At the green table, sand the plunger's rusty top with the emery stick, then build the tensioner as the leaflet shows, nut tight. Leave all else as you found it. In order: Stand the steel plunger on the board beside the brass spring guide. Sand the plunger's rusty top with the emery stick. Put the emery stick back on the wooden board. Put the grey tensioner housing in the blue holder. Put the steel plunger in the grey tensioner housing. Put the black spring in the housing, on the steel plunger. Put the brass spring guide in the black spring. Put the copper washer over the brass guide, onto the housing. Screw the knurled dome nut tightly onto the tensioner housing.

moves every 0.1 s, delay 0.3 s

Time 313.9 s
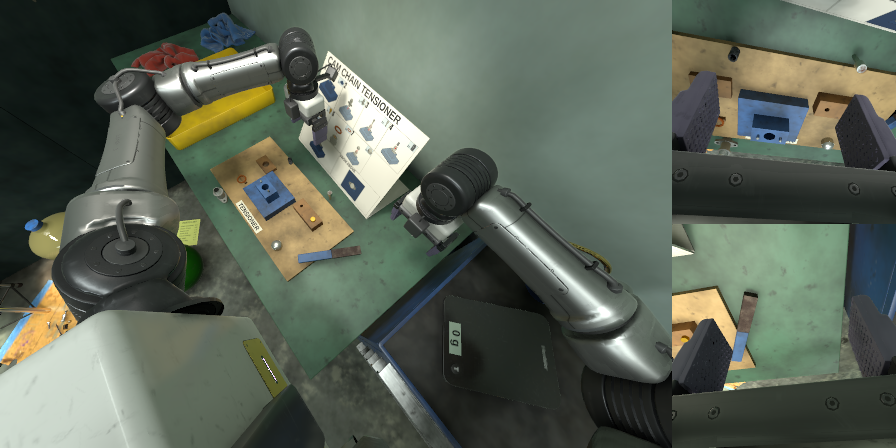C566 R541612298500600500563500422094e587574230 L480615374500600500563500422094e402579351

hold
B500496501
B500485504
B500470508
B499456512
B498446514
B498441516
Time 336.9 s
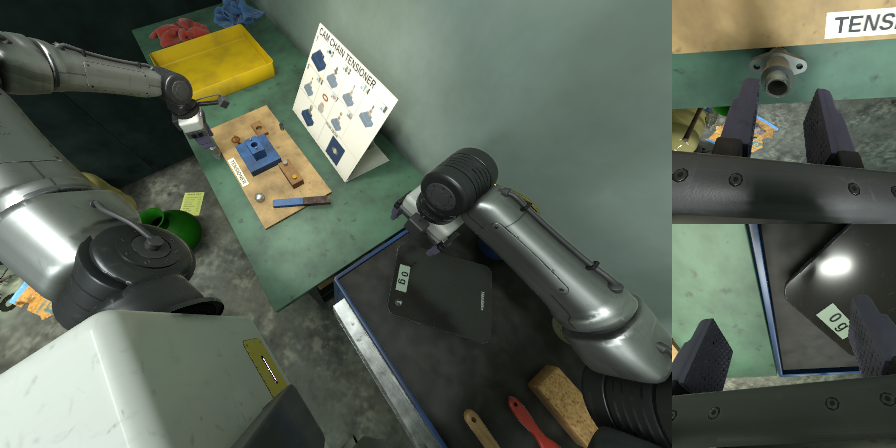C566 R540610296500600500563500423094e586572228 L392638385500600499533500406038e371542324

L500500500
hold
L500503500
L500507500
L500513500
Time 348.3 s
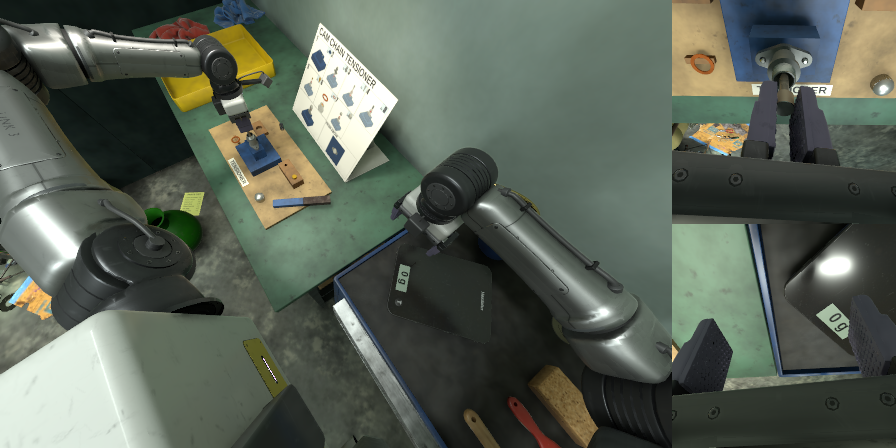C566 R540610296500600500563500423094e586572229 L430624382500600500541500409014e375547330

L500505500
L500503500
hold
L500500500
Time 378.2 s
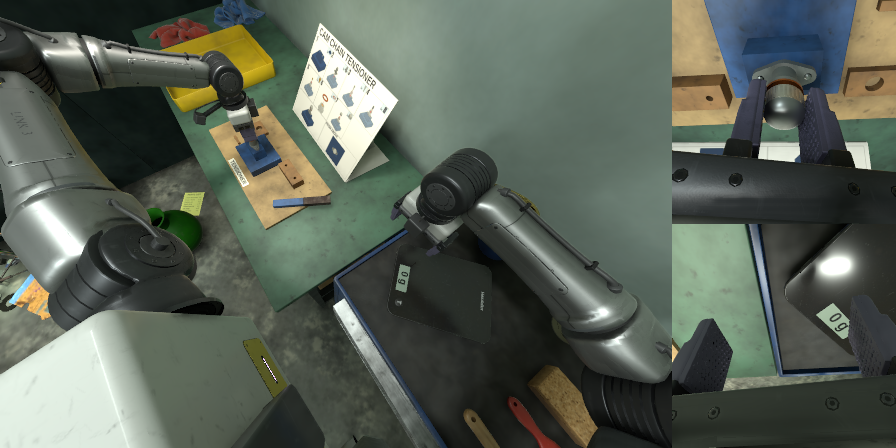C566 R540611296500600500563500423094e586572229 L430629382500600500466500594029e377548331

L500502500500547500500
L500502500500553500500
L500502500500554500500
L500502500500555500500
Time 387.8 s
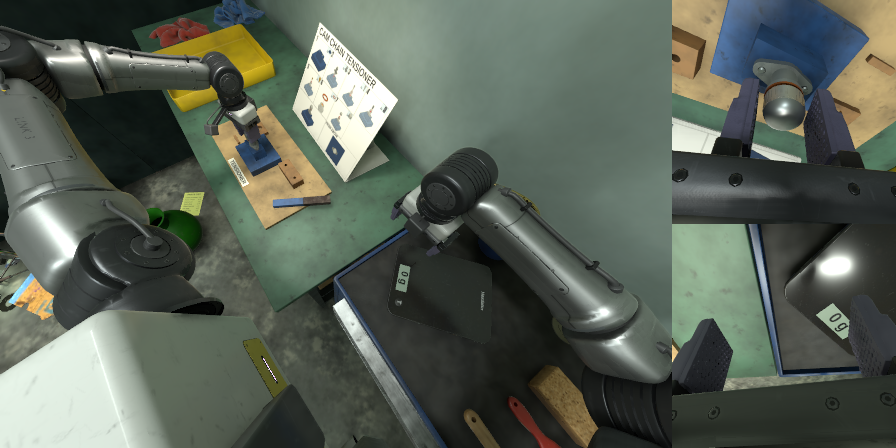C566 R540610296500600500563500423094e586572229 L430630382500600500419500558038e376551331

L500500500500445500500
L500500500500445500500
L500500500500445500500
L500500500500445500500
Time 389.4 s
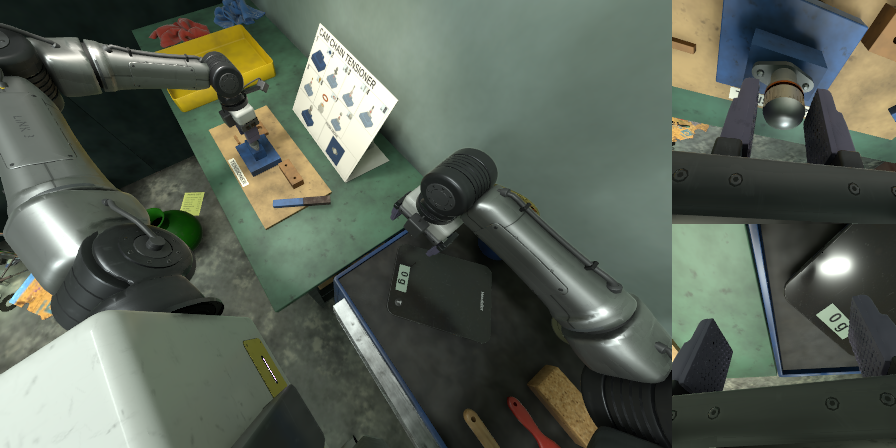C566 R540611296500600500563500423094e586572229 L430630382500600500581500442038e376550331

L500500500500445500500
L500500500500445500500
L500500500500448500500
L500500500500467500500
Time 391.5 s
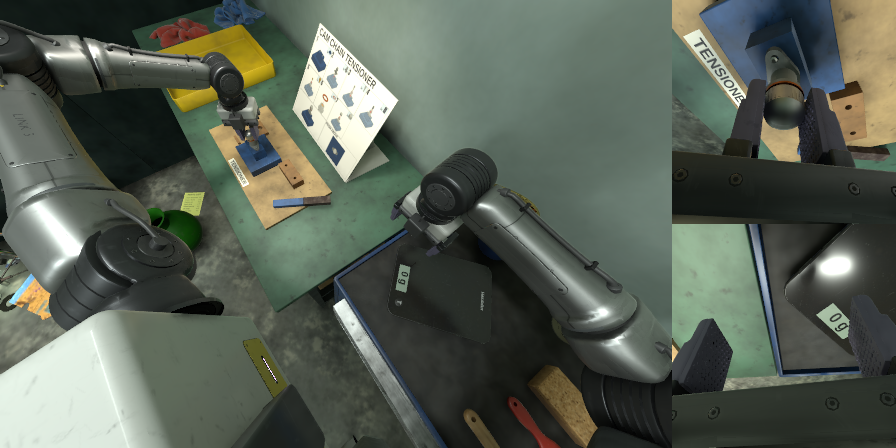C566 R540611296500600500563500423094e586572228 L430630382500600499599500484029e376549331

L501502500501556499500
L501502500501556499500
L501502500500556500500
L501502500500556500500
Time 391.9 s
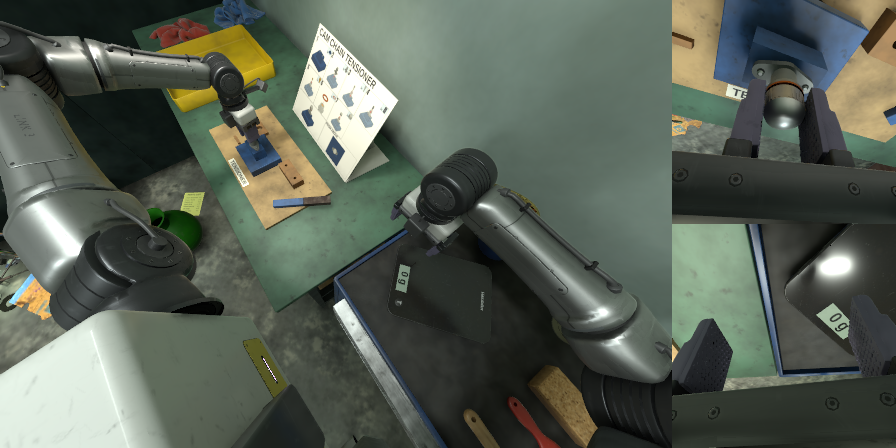C566 R540611296500600500563500423094e586572228 L430630382500600499555499417029e376550331

L501501500500555500500
L501501500500556499500
L501501500500555499500e498504499
L501501500501555499500
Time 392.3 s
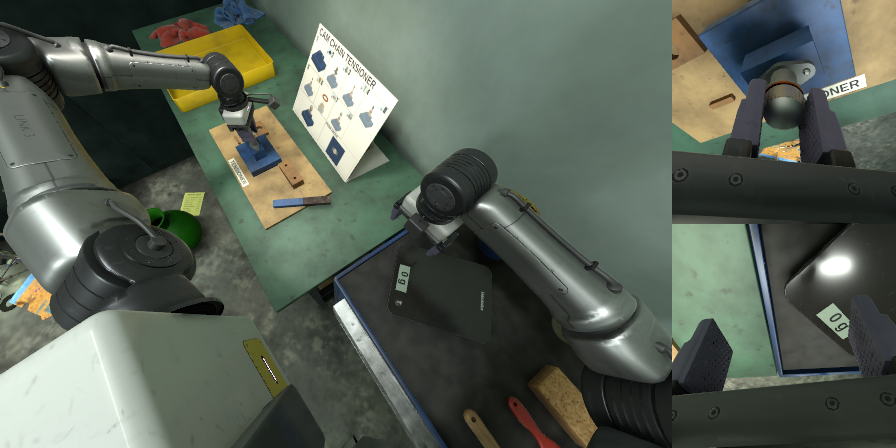C566 R540611296500600500563500423094e586572228 L430630382500600499477499403029e376550331

L501501500501555500500
L501501500500555500500
L501501500500555500500
L501501500500555499500
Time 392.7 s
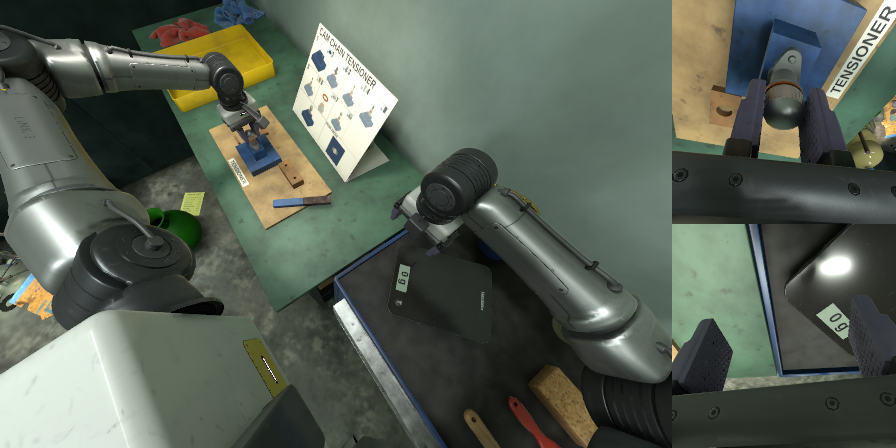C566 R540611295500600500563500423094e586572228 L430630382500600500418500442029e376551331

L500501500500555499500
L500501500500552499510
L501501500500533499509
hold
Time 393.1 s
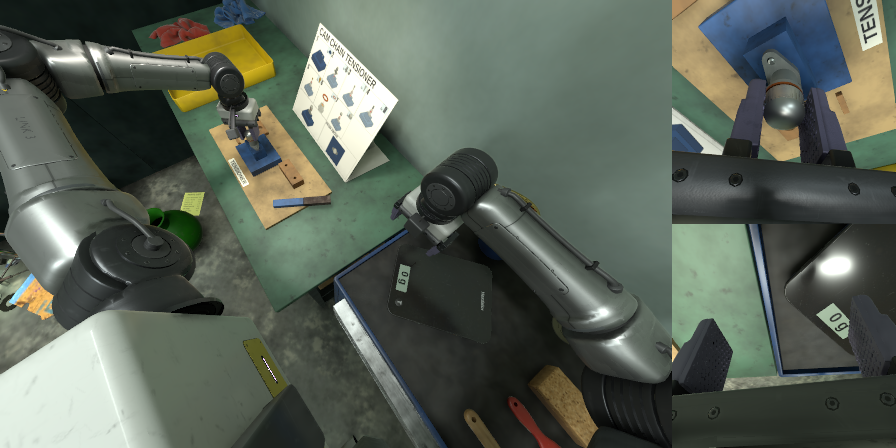C566 R540611296500600500563500423094e586572228 L430630382500600500404500530029e376551331

hold
hold
hold
L500500500500498500500
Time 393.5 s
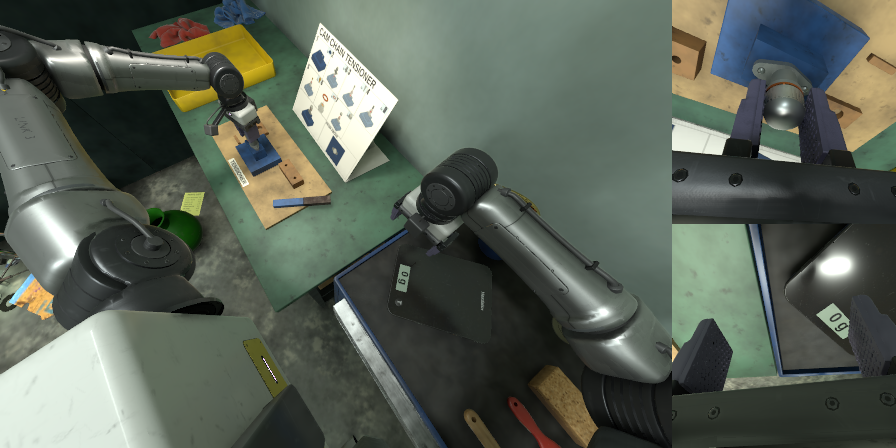C566 R540611296500600500563500423094e586572229 L430630382500600500423500564029e376551331

L499499500500492500500
L499499500500483500500
L500499500500467500500
L500500500500453500500
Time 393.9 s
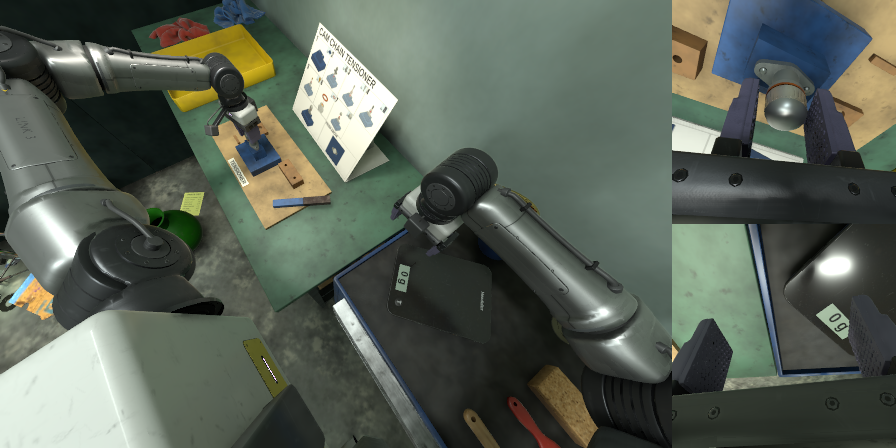C566 R540611296500600500563500423094e586572229 L430630382500600500422500562038e376551331

L500500500500446500500
L500500500500445500500
L500500500500445500500
L500500500499445500500
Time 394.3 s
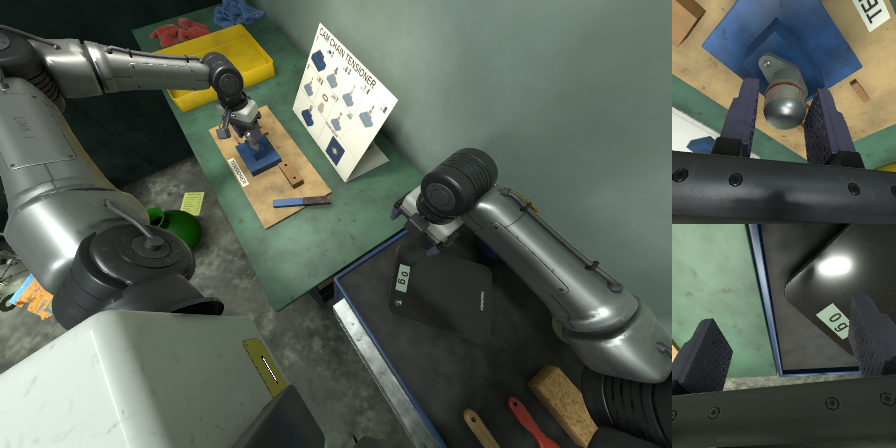C566 R540611296500600500563500423094e586572229 L430630382500600500401500513038e376550331

L500500500499444500500
L500500500500444500500e499504500
L500500500500445501500
L501500500500445500500
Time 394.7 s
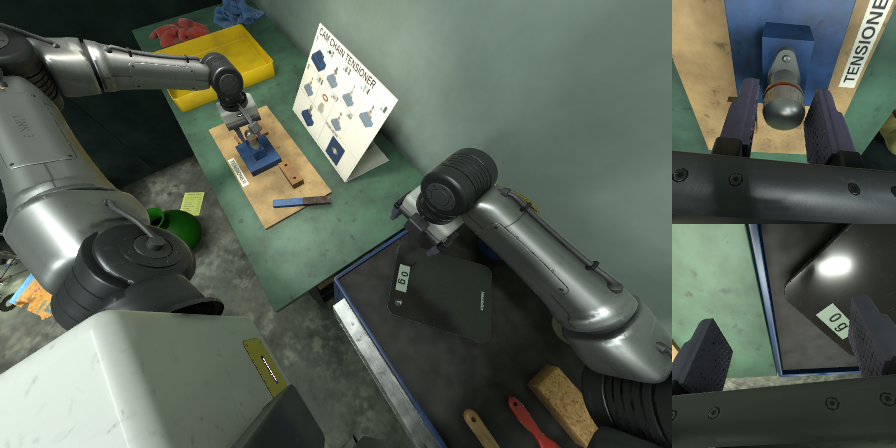C566 R540611296500600500563500423094e586572229 L430630382501600500423500436038e376550331

L500500500500445500500
L500500500500445500500
L500500500499445500500
L500500500499444500500
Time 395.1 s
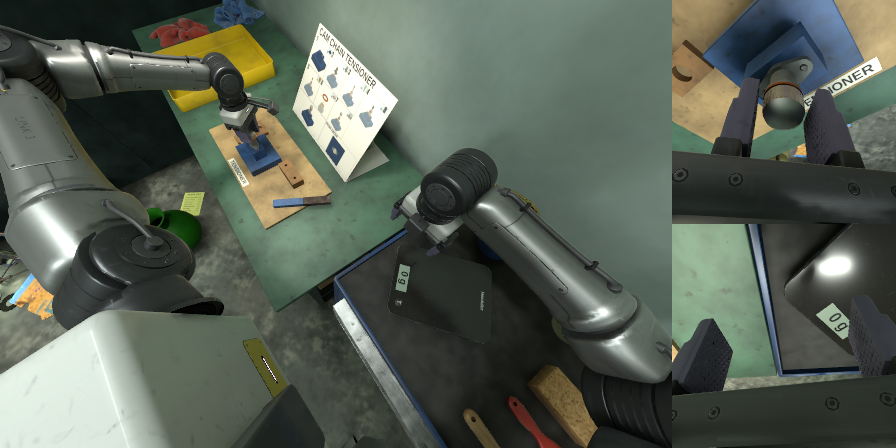C566 R540611296500600500563500423094e586572229 L431630382500600500494500400038e376551331

L500500500500445500500
L500500500500445500500
L500500500500445500500
L500500500500445500500
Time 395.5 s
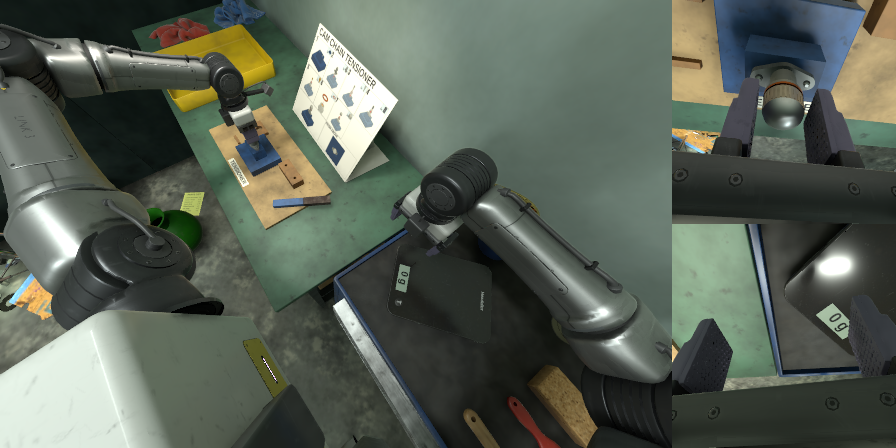C566 R540611296500600500563500423094e586572229 L430630382500600499569499428038e376550331

L500500500500445500500
L500500500499444500500
L500500500499444500500
L500500500500448500500
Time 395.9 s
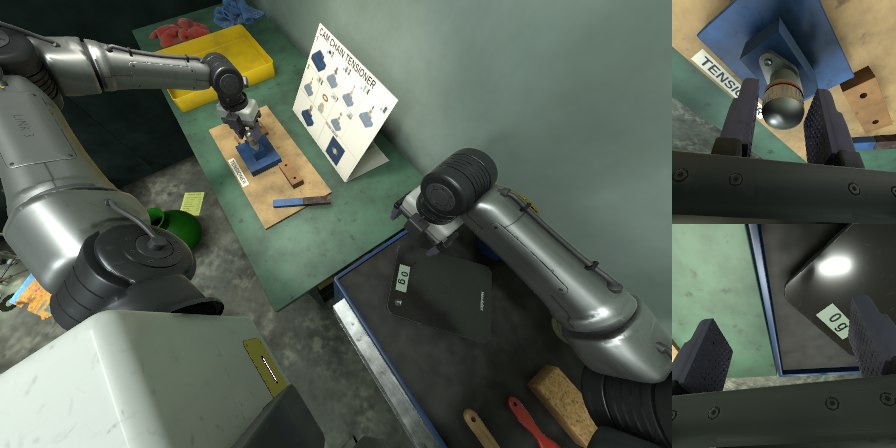C566 R540611296500600500563500423094e586572229 L430630382500600500600500501038e376549331

L500500500500468500500
L500500500500488500500
hold
hold
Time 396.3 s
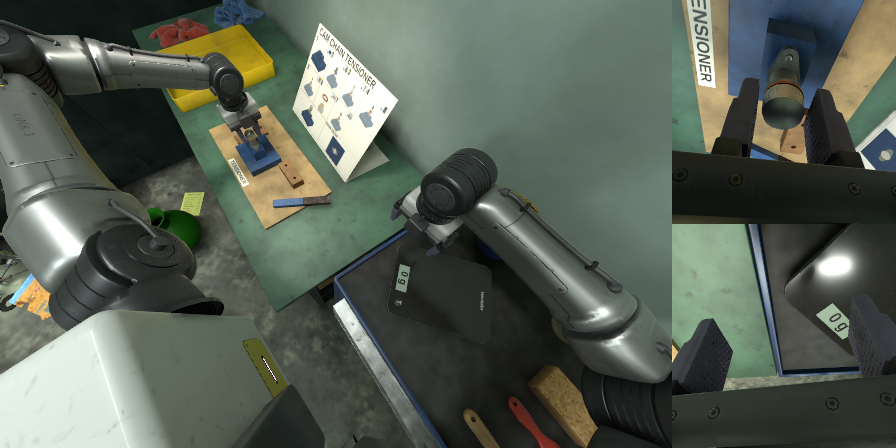C566 R540611296500600500563500423094e586572229 L430630382500600500571500570038e377549331

L500500499500501501462
hold
L500500500
L500500500500501500500
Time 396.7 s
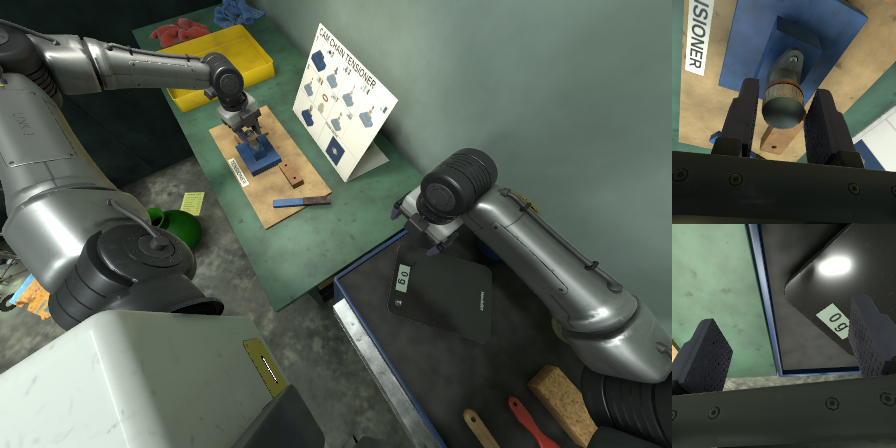C566 R540611296500600500563500423094e586572229 L430630382500600500568500573038e377549332

L500502500500508500500
L500503500500517500500
L500504500500532500500
L500504500500545500500
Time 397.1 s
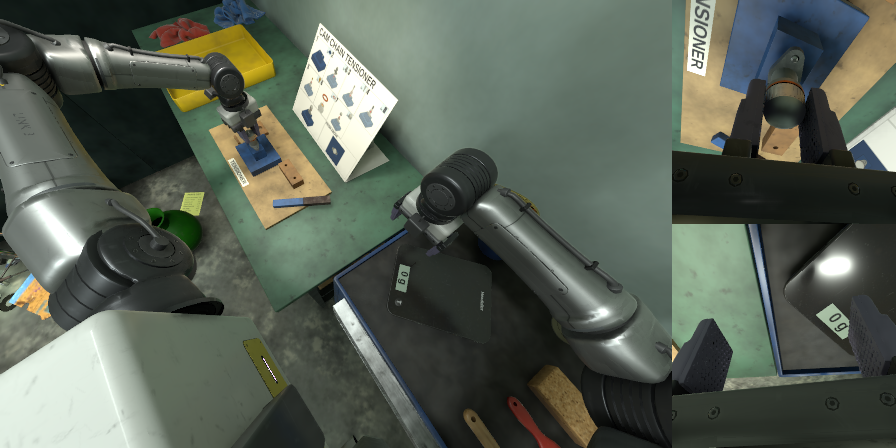C566 R540611296500600500563500423094e586572229 L430630382500600500570500572029e377549332

L500504500500552500500
L500504500500553500500
L500504501500553500500
L501504501500553500500
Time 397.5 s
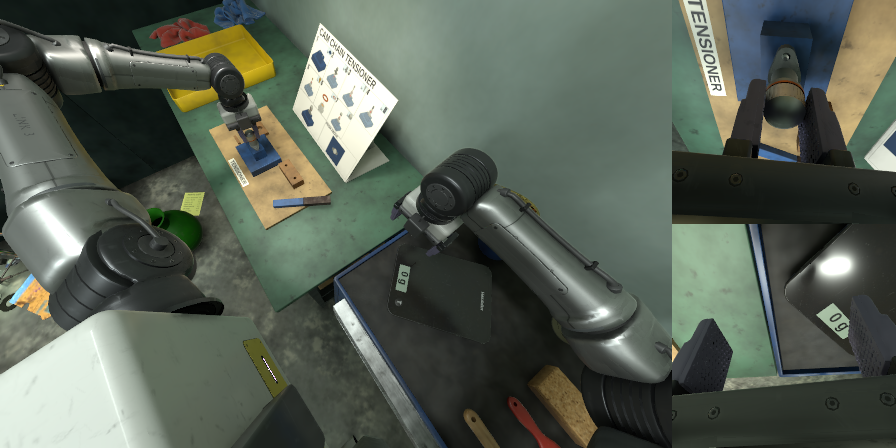C566 R540611296500600500563500423094e586572228 L430630382500600500596500528029e377549331

L501504500500553500500
L501504500500553499500
L501503500500553499500
L501503500500553500500
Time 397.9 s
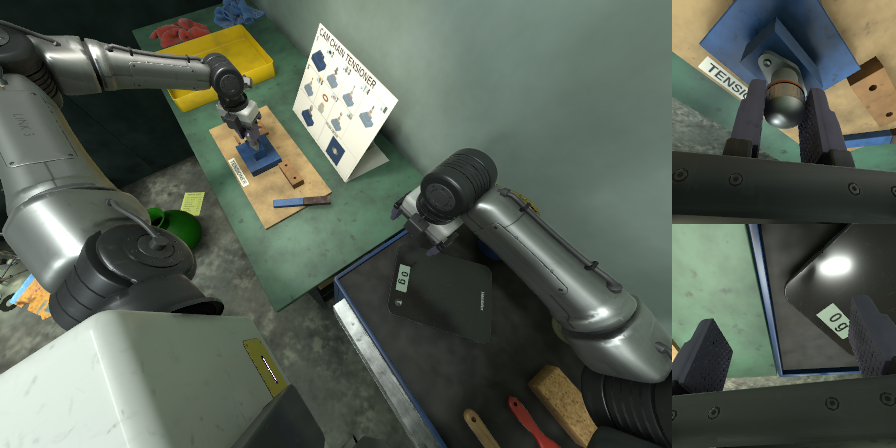C566 R540611296500600500563500423094e586572229 L430630382499600500588500452029e376549331

L502503500500553500500
L502503500500553500500
L502503500500554500500
L502503499500553500500
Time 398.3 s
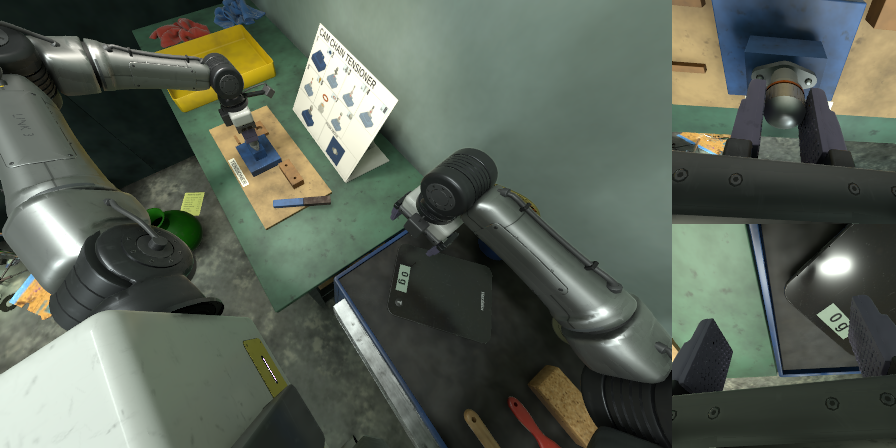C566 R540611296500600500563500423094e586572228 L430630382500600500529500404029e376550331

L501503499500553500500
L501503499499553499500e499505500
L501503499499553500500
L501503499500552500500
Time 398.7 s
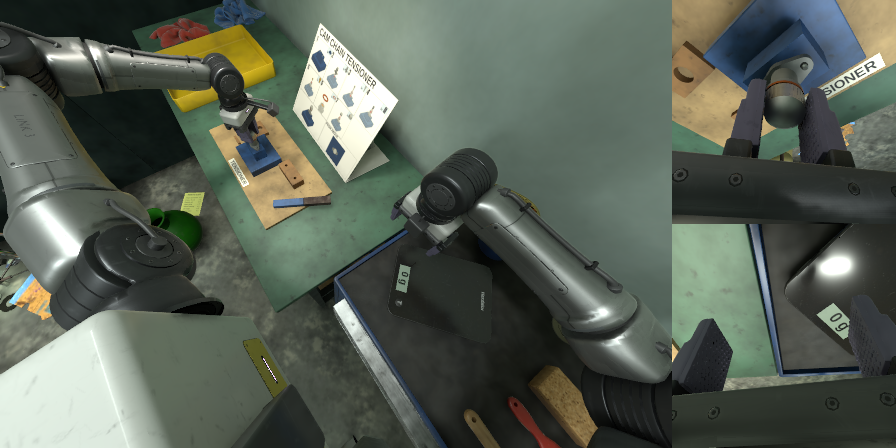C566 R540611296500600500563500423094e586572228 L430630382499600500462500407029e376550331

L501503498500546500500
L501503498500540500500
L501503498500537500500
L501503499500534500500
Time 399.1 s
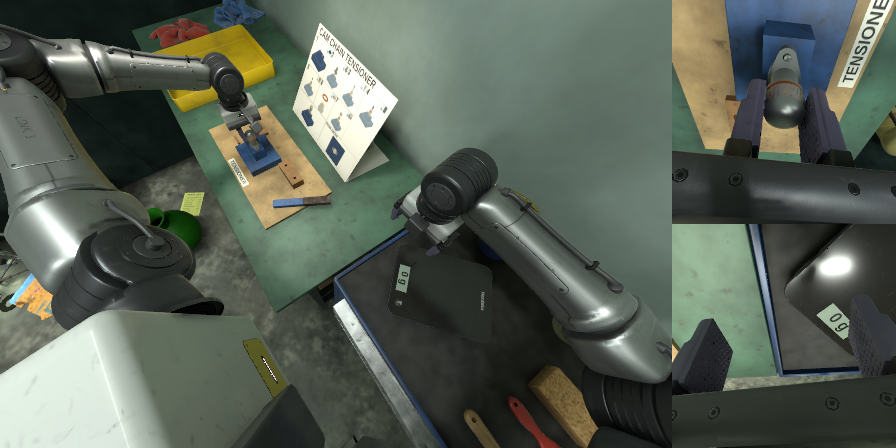C566 R540610296500600500563500423094e586572228 L430630382500600500405500468029e376551331

L501503499500522500500
hold
hold
hold
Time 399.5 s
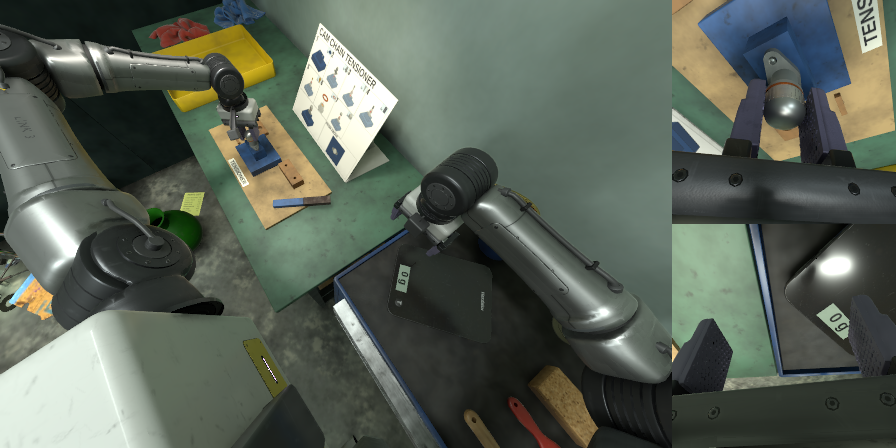C566 R540610295500600500563500423094e586572228 L430630382500600500401500516029e376551331

L501502499499513500500
L501502499499525500500
L501502499500530500500
L501502499500529500500
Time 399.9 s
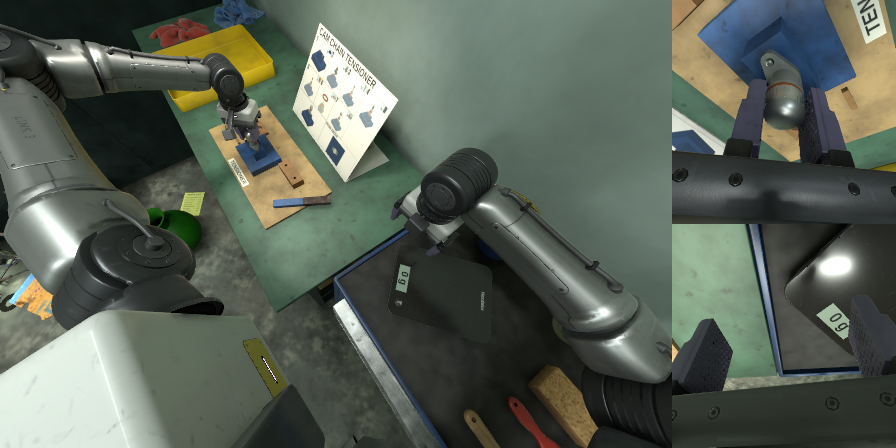C566 R540610296500600500563500423094e586572228 L430630382500600500402500521029e376551331

L501502500500519500500
hold
hold
L501502499500501500510
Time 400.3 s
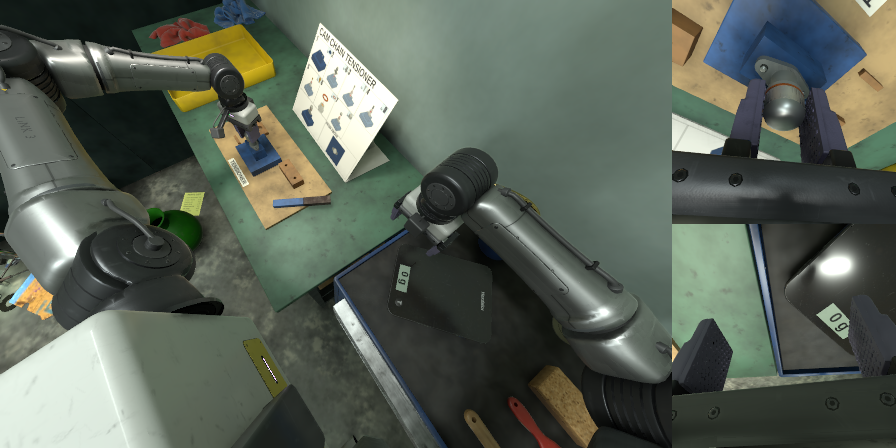C566 R540610296500600500563500423094e586572228 L430631382500600500417500556030e376551331

L501502499500501500509
hold
L500501500
L500499500500499500500
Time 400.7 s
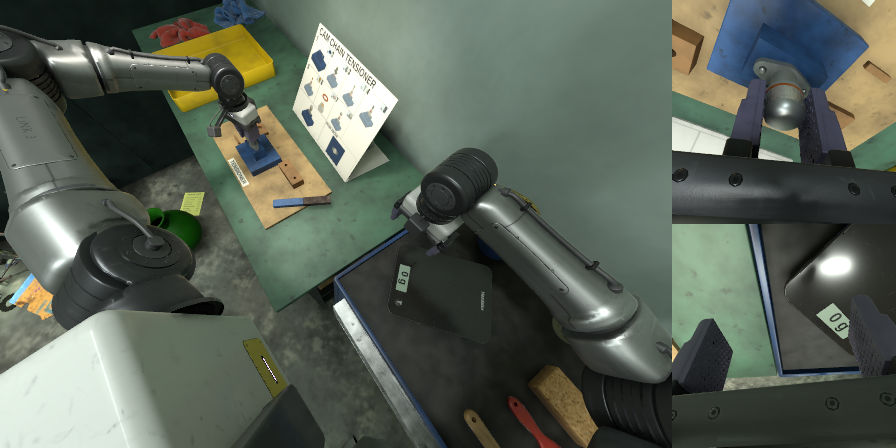C566 R540610296500600500563500423094e586572228 L430631382500600500418500558030e376551331

L499498500500493500500
L499498500500483500500
L499498500500467500500
L500499500500454500500
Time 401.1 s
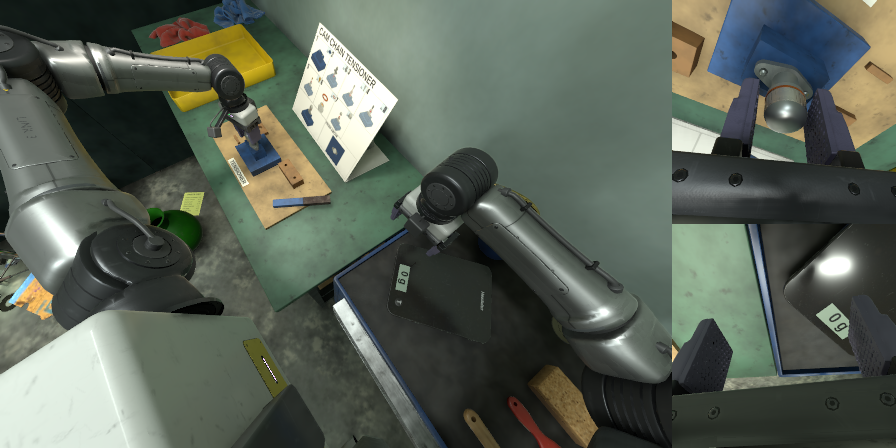C566 R540610296500600500563500423094e586572229 L430631382500600500418500558038e376551331

L500500500500448500500
L500500500500450500500
L500500500500468500500
L500500500500488500500
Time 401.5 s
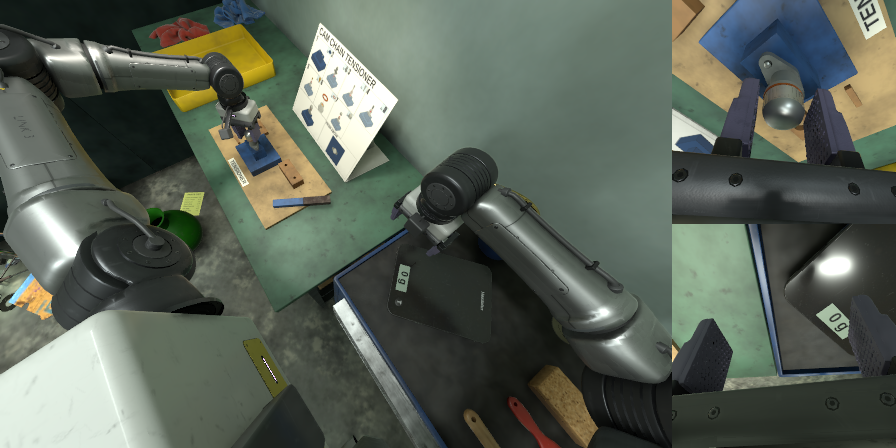C566 R540610296500600500563500423094e586572229 L430630382500600500401500516038e376550331

hold
L500500500500501500462
hold
hold
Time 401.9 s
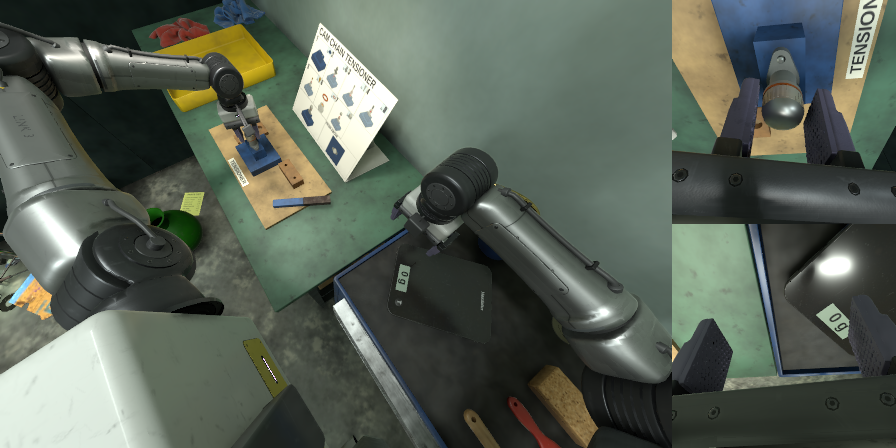C566 R540610296500600500563500423094e586572229 L430630382500600499405500468038e376550331

hold
hold
hold
hold
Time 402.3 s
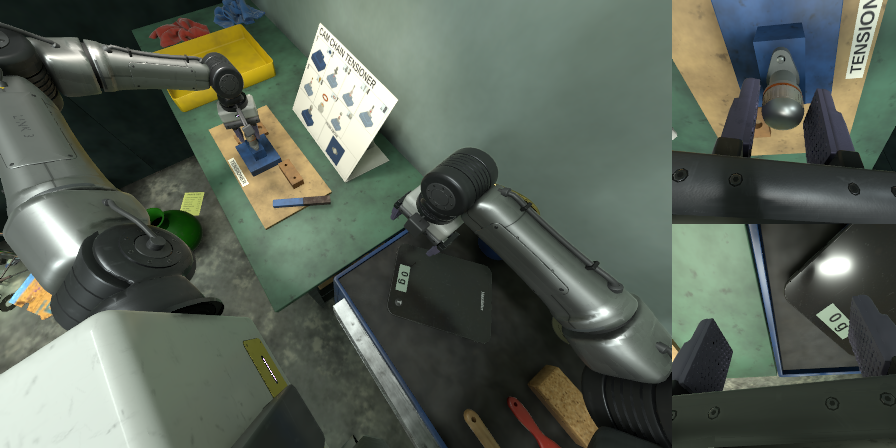C566 R540610296500600500563500423094e586572229 L430630382500600499405500469030e376550331

hold
L500500500500501500500
L500501500500507500500
L500502500500513500500
L500502500500511500500
hold
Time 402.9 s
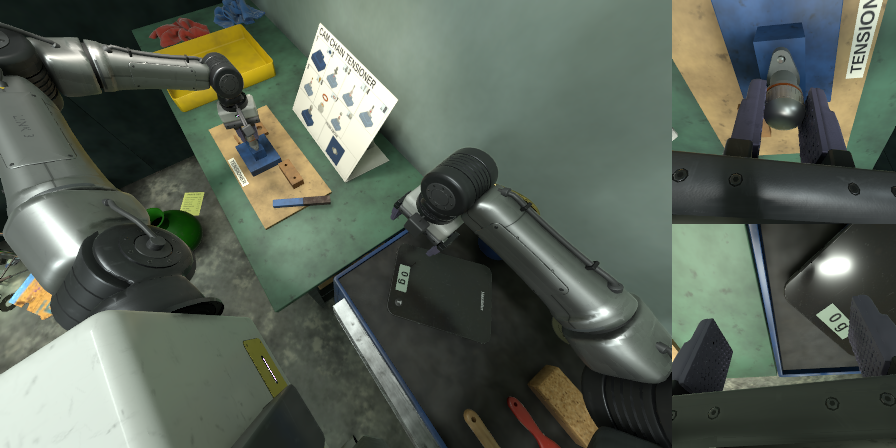C566 R540610296500600500563500423094e586572229 L430630382500600499404500471029e376550331

hold
L500502499500502500513
hold
hold
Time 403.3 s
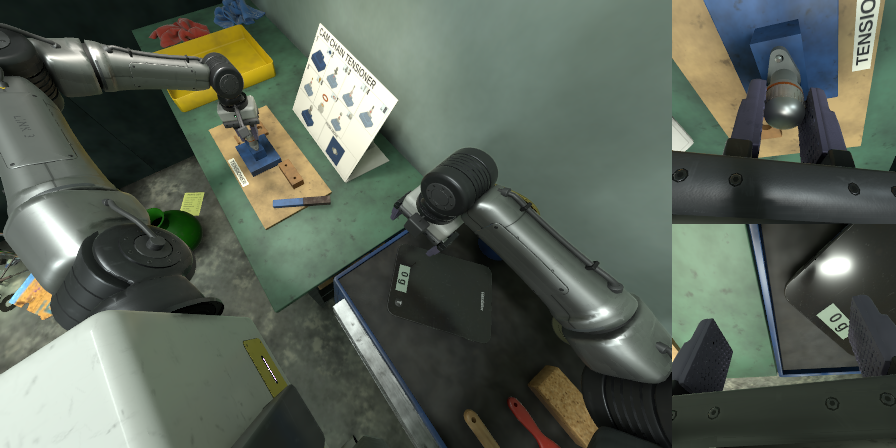C566 R540610296500600500563500423094e586572228 L430630382500600500402500481029e376550331

hold
hold
hold
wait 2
L500495500500500500540
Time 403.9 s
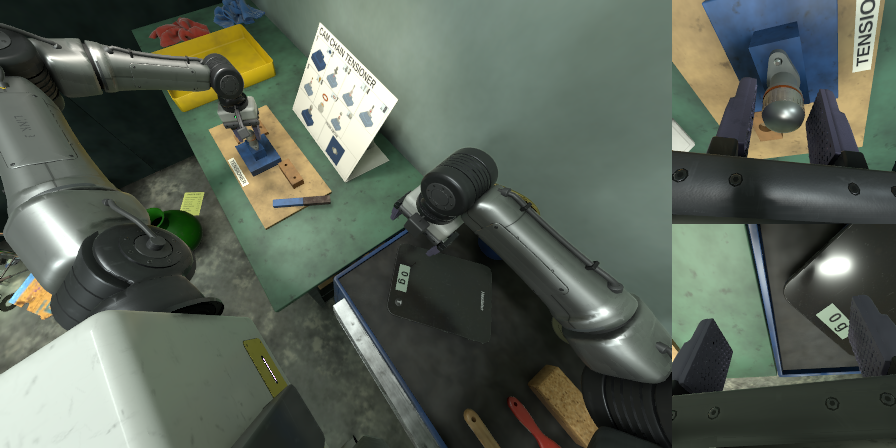C566 R540610296500600500563500423094e586572229 L430631382500600500402500482042e376550331

L500488500500500500540
L500476500500500500540
L500468500500500500540e494493493
L500463500500500500540e494491492
L500465500500500500532e496492494
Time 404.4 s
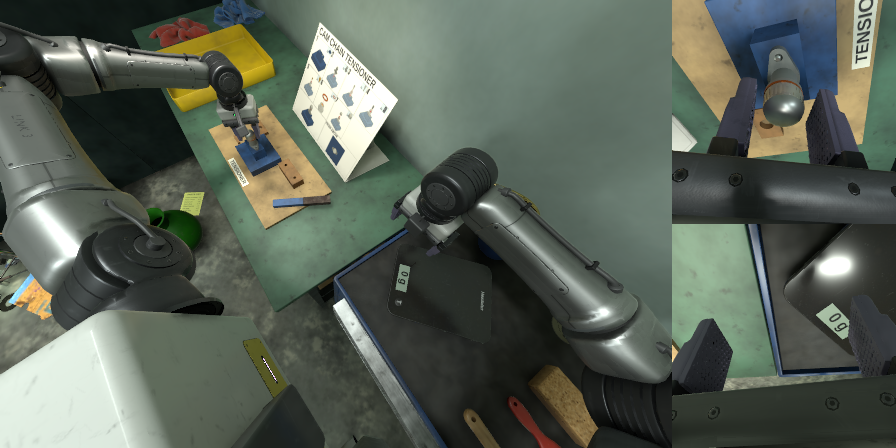C566 R540610296500600500563500423094e586572229 L430627382500600500402500482049e375548330

L500474500
L500484500
L500493500
hold
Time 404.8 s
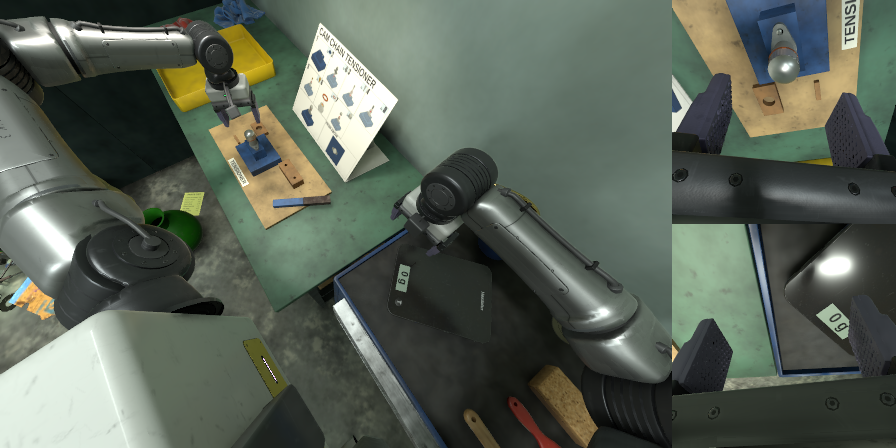C566 R540610296500600500563500423094e586572229 L430614382500600500402500482080e373545328

hold
hold
hold
hold
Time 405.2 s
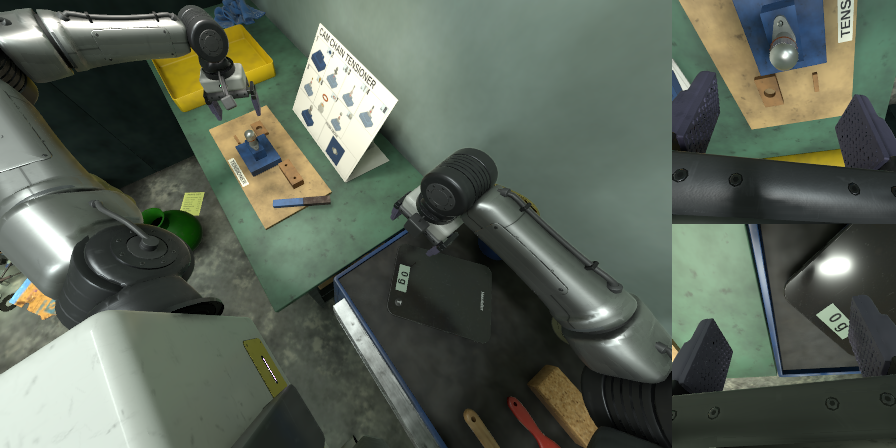C566 R540611296500600500563500423094e586572229 L430610382500600500402500482094e373545327

hold
hold
hold
hold
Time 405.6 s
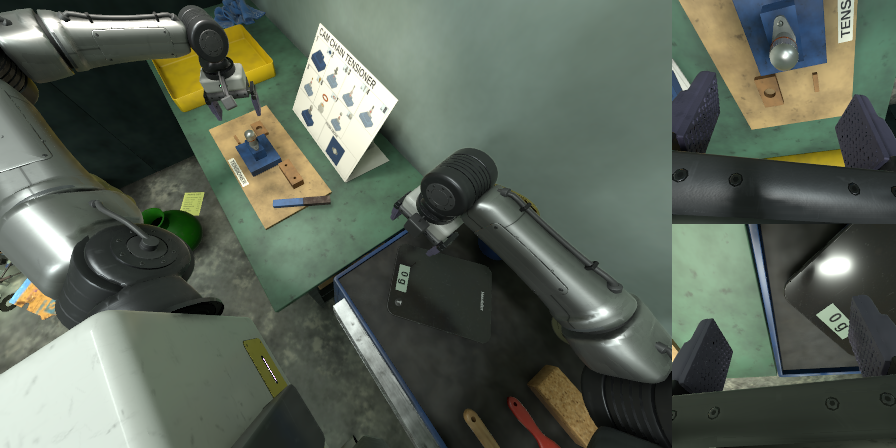C566 R540611296500600500563500423094e586572229 L430610382500600500402500482094e373545327

hold
hold
hold
hold
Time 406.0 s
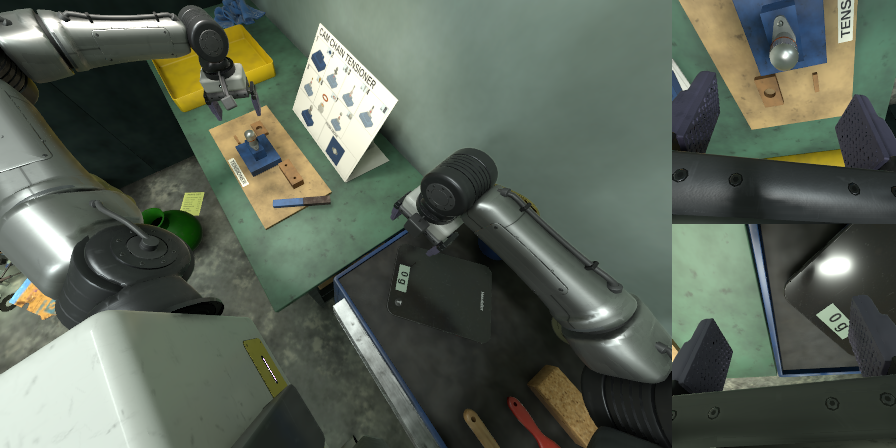C566 R540611296500600500563500423094e586572229 L430610382500600500402500482094e373545327

done
